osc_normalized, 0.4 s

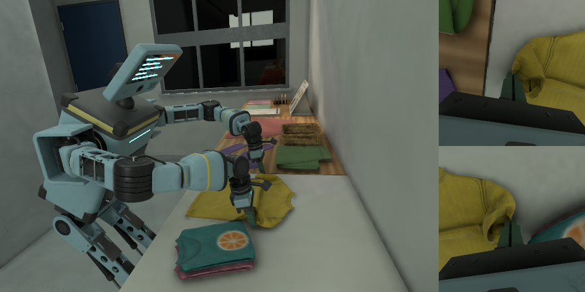R 628 -171 24, 23 7 -97, 3 -100 -6, 2. L 637 209 25, 22 -8 -97, -4 -100 7, 2. Base. Camera 724 -956 556, -22 92 -31, 97 21 -7

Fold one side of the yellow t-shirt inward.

[0.108, -0.086, 0.067, -0.049, -0.080, 0.145, 0.96, 0.093, 0.057, 0.066, 0.037, -0.087, -0.144, 1.00, 0.000, 0.000, 0.000]
